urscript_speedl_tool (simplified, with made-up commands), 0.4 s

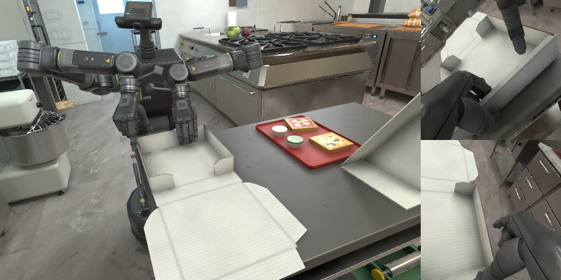R -231 349 723, 19 98 4, -24 9 -97, 71, tips 15 -12 123, 15 104 124, 6 44 74, -10 40 66, -22 39 60. L -122 410 819, 0 100 1, -19 -1 98, 19, tips 16 -35 122, 21 -70 125, 4 -68 124, -12 -66 122, -28 -90 109. Base. Camera 1279, -3 46 89, 100 6 0

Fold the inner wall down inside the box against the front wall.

right: speedl(in_tool([0.000, 0.000, 0.000, 0.00, 0.00, 0.00]), a=5)
right: rq_move(68)
right: set_thumb([0.000, 0.000, 0.000])
right: set_index([0.000, 0.000, 0.000])
right: set_middle([0.000, 0.000, 0.000])
right: set_ring([0.000, 0.000, 0.000])
right: set_little([0.000, 0.000, 0.000])
left: speedl(in_tool([0.000, 0.002, -0.003, 0.17, 0.00, 0.01]), a=5)
left: rq_move(248)
left: set_thumb([0.002, -0.014, -0.004])
left: set_index([-0.002, 0.011, -0.003])
left: set_middle([0.000, 0.006, -0.001])
left: set_ring([0.000, 0.003, -0.001])
left: set_little([0.000, 0.008, 0.000])
set_base([0.000, 0.000, 0.000])
